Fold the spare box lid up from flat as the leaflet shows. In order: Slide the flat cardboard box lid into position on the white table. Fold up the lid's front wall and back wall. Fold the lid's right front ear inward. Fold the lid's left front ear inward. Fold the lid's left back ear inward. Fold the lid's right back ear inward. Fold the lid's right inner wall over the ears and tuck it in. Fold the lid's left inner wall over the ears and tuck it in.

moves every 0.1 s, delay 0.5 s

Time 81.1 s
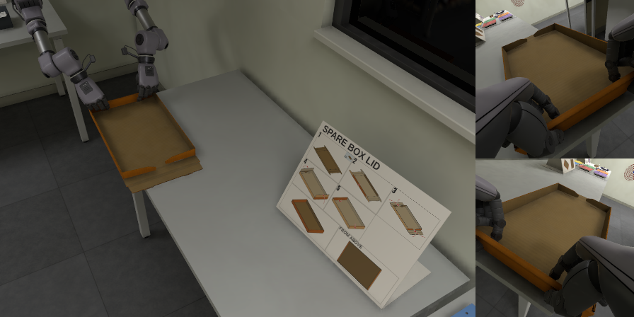C541 R372753616516595527561512422000t514533623i521552624m505545563r488542556l472539551e299672676 L402753633469595500462488592000t514463622i521445623m505455562r488457556l472459551e384672725

R500500502499501495500i500500499 L499501501496500501500t500499500i500499500
R500501501499501494500t500496500i500504500m500500501r500500501l500499501 L499501501495499502500t501504500i501495500m500500501
R500501501500501493500t501493501i501512501m500500505r500499505l500499504 L498501501494499504500t502508501i501491501m500501505r500502504l500502504
R500501502501501492500i501513501m500500506r500499505l500499505 L498501501494499505500i501491501m500502507r500502506l500501504
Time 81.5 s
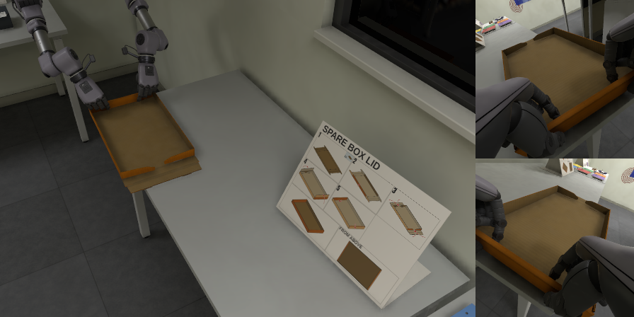C541 R371753616518595525561509421003t514531623i521554624m505544564r488541556l472539552e299671677 L402753633470595497465492593003t514467623i521443624m505455562r488457556l472459551e384672726

R500501501501500492500t501498501i501508501m500500506r500499506l500499505 L500501501494499505500i500495501m500502508r500502507l500501504
Rm500500505r500500505 Lt500501501i500499501m500500503r500500503
Rm500500503r500500502l500500502 L500503501i500500501m500500503r500500503l500501503
Rm500500503r500500503l500500502 Lt500500501m500500504r500501505l500501504
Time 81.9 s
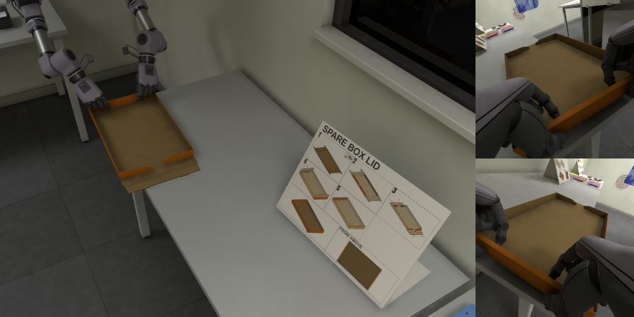C541 R372753617525594523560503420007t514528623i521557624m505544565r488541557l473539553e298670678 L401753633467594490465497593006t514469623i522439624m505455563r488458556l472460551e384671727

Rm500500503r500500503l500500502 Lm500501506l500501504
Rm500500503r500500504l500500502 Lm500500505r500500505l500501505
Rr500500504 Lm500499505r500500505l500501504
Rm500500499r500500505 Lm500498505r500499505l500500503
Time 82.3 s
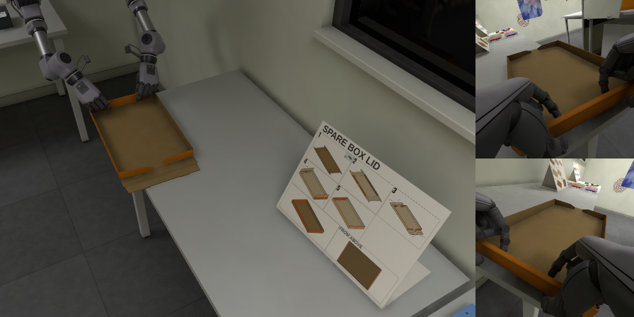C541 R372752617533591524560499420016t515525624i522568625m505543572r489540562l473537558e298669678 L400752633463592484464502593015t515475624i522433625m505457570r489460562l473461555e384670728

R500502501501500499500m500500499r500500505 Lm500498505r500499505l500500502
Rr500500505 Lm500498505
hold
R501500500502498503500 L499502498503503502500r500498504
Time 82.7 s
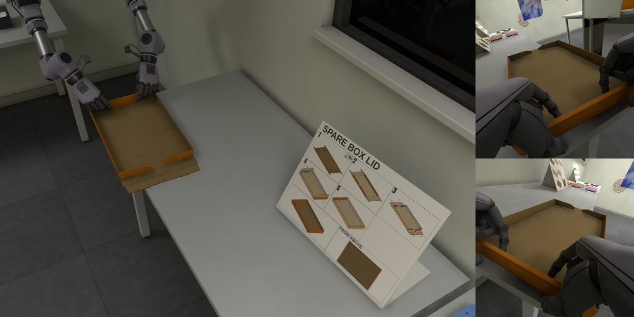C541 R372752617533591523560499420016t515525624i522568625m505543575r489540564l473537560e298669678 L401752634464592484463502593014t515475625i522433626m505458572r489461564l473463561e384670728

R500496500505495510500l500501500 L500498497511508500500l500500499
R499493498508492515500 L501495496516511499500l500499497
R497493496508492515500r500500499l500500499 L503494497517511499500m500499500r500500499
R496495498507493513500r500500497 L503495500516510499500m500501497r500501497
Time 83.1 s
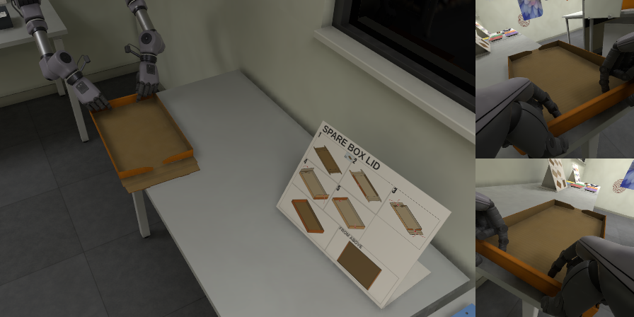C541 R372752617533591523560499420016t515525624i522568625m505544575r489540566l473537560e298669678 L401752634464592484463502593015t515475625i522433626m505457574r489461566l473463563e384670728

R497497501507493511500 L502497502514508499500r500501497l500500499
R496498505506493508500 L498499506509506500500m500501498
R492499512503495504500 L492500515505502501500
R487500522501497501500 L486500525
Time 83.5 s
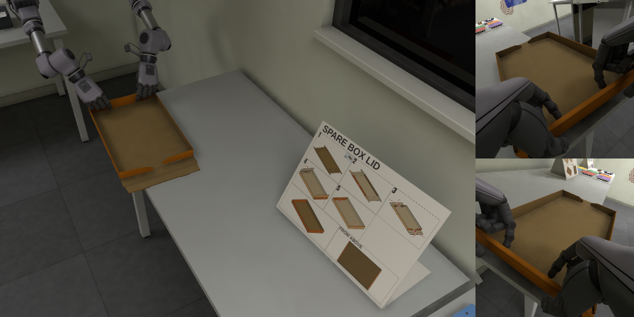C541 R371751617518593532565513425016t515525624i522568625m505544575r489540569l473538560e296672675 L401751633464593502473488596015t515475625i522433626m505456578r489459570l473463561e387673727

R483501531500498500500 L481500533501498500500
R482501531500498500500 L480501533500498500500
R485500527500498500500 L483501529500498500500
R490497517 L489498520500498500500
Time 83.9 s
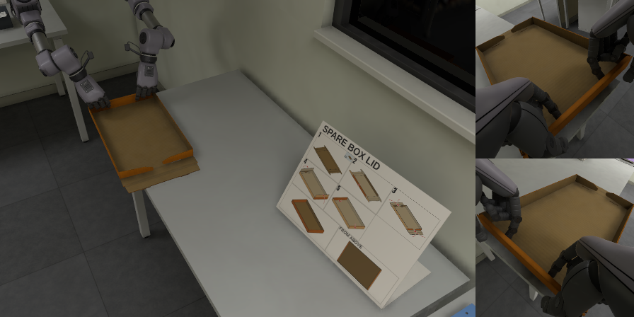C541 R369749618502592540569528433016t515525624i522568625m505544575r489540566l473538560e298676671 L401750635466592520483473595015t515475625i522433626m505457575r489460567l473462560e388678722

R498492503500499500500 L498492505
R506485489 L506485490
R511477481 L510477481
R510478483 L509477483
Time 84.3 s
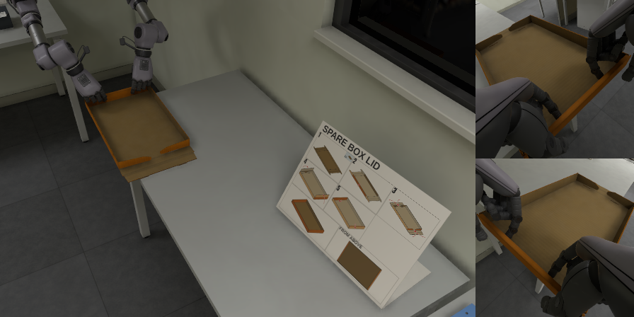C541 R362749630500591540571528436016t515525624i522568625m505544575r489540566l473538560e295668678 L393750648465592520481472594015t515475625i522432626m505457575r489460567l473462560e383668729

R505486491 L505486491
hold
hold
L500501500
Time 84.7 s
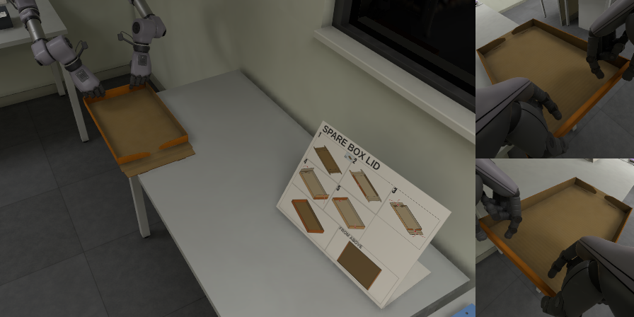C541 R362745630500592540572528436016t515525624i522568625m505544575r489540566l473538560e293664680 L393745649465592520479472594015t515475625i522433626m505457575r489460567l473462560e381663732

R505500484499498497500t500496500i500504500 L505500487497502500500t500503500i500497500
R514500453496493492500 L515500461492506500500t500504500i500496500
R520499426493489489500 L524499440488508500500
R521497417493489488500 L527499435487508500500
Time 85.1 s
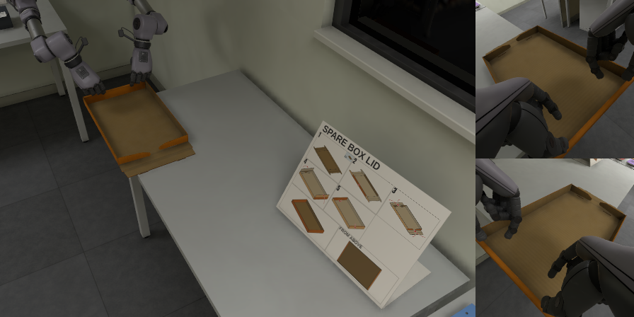C541 R364740627499592540572528437016t515525624i522568625m505544575r489540566l473538560e294666679 L395740646465592520479472594015t515475625i522433626m505457575r489460567l473462560e381665730

R519497424494491488500 L525499444488507500500
R518499432494492488500 L522501452489506500500
R518499434494492488500 L520502454489506500500
R519499434495493488500 L520503456490505500500
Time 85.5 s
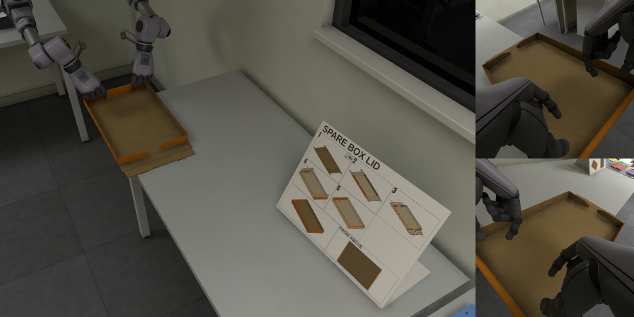C541 R368740615504593537578521440021t515522624i523571625m505544575r489540566l473538560e291674670 L399741636466593515484478596020t515478625i523430626m505457575r489460567l473462560e383671727

R518499439496493489500 L518504461491505501500
R517500445496494489500 L515505467492504501500
R517501449496495489500 L513506471493503501500
R517501452496496490500 L511506474494503501500
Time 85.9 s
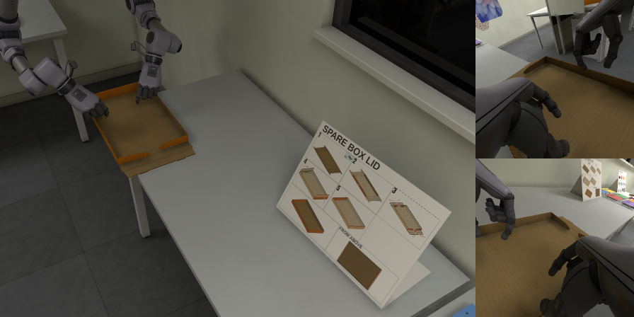C541 R376739584515594530587502451021t515521624i523572625m505544575r489540566l473538560e288689636 L409741612467594503494495600021t515479625i523429626m505457575r489460567l473462560e396688711

R517501455497497491500 L510507478495502501500
R517502458497497491500 L509508482496502500500
R516502463497498491500 L506509487497501500500
R515502466497499492500 L503509492498501500500
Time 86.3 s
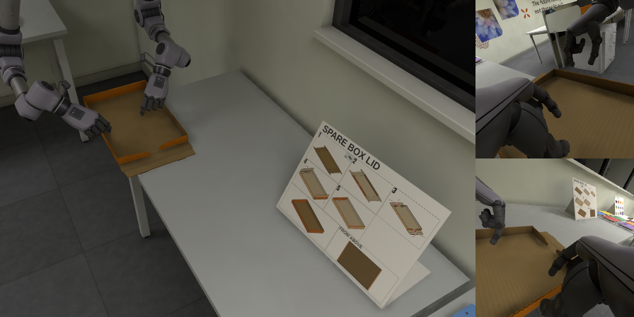C541 R385739559528592527590485460021t515521624i523572625m505544575r489540566l473538560e296695615 L416742596466594494501507600021t515479625i523429626m505457575r489460567l473462560e406695699

R515504470498499492500 L501511496
R516507473499500493500 L501514498
R517512476499500493500 L501515500
R516516479499500493500 L500512500
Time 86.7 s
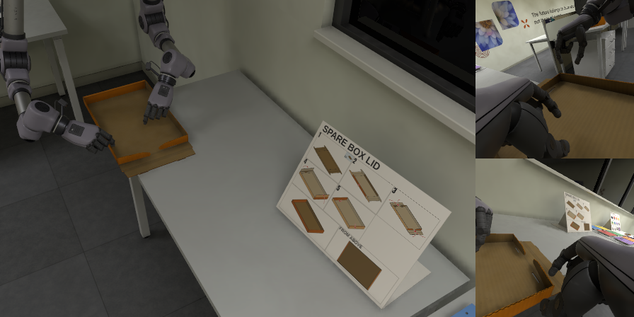C541 R392739540539588526589471466021t515521624i523572625m505544575r489540566l473538560e308697600 L420745587465593489505514599021t515479625i523429626m505457575r489460567l473462560e412698691

R517520482500500494500 L500509501
R517522486500499495500 L499508501
R513519491500499496500 L498508501
R506511496 Lt497501500
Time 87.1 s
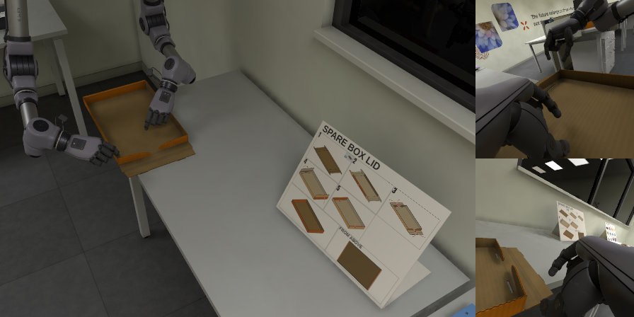C541 R399741527548584525586460467021t515521624i523572625m505544575r489540566l473538560e318695590 L421750585464593488505515599021t515479625i523429626m505457575r489460567l473462560e413699688

Lt496501500
Lt495500500
hold
Lt495501501
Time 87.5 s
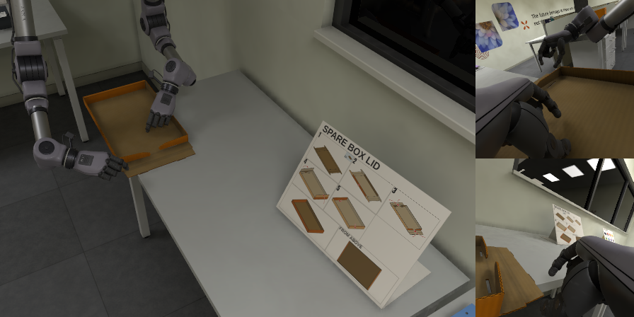C541 R407749521556579526582452469021t515521624i523572625m505544575r489540566l473538560e331691580 L421752585465593488505515599021t518478624i523429626m505457575r489460567l473462560e413699688

Lt494501501
R498499499
hold
Lt493501500
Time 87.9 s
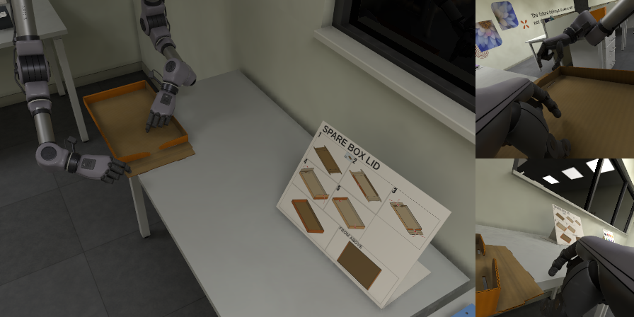C541 R408751520556578526582452468021t515521624i523572625m505544575r489540566l473538560e334690576 L421752585465593489505514599021t517478624i523429626m505457575r489460567l473462560e413699687

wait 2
R503512498 Lt493501500
R508522499
R521516506 Lt493502500
R529505513
R523497513
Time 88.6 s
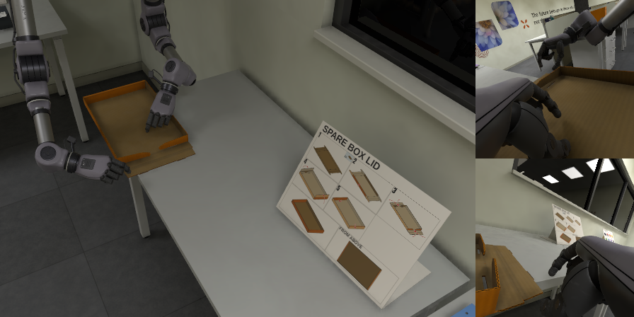C541 R407750520556579526582452468021t515521624i523572625m505544575r489540566l473538560e334690577 L421752585464593489505514599021t516478624i523429626m505457575r489460567l473462560e413699687

R510491507
R502486503
R502483503t502503500
R503482505500498501500t503504500
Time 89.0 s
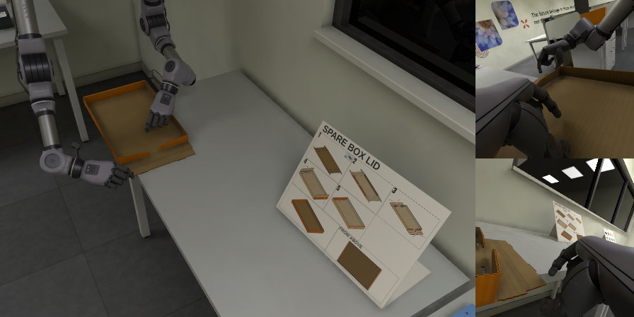C541 R411756521557578526581451468021t515521624i523572625m505544575r489540566l473538560e341686572 L421752585464593489505514599021t516479624i523429626m505457575r489460567l473462560e413699687

R504482507500495503500t505505500
R504481510500491505500
R504481513501489507500t506507500
R503481518500489509500t507507500 Lt496500501
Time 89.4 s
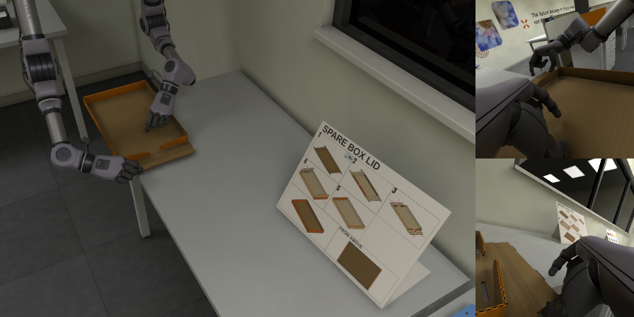C541 R417753524556579525582452469024t513519624i523572625m505544575r489540566l473538560e341689577 L421752585464593489505514599022t515479624i523429626m505457575r489460567l473462560e413699687

R503481523499489509500t507508500
R501484525500491508500t507509500 Lt498498501
R499489523501494506500t507509500
R496495519501496505500t505504500 Lt499498500
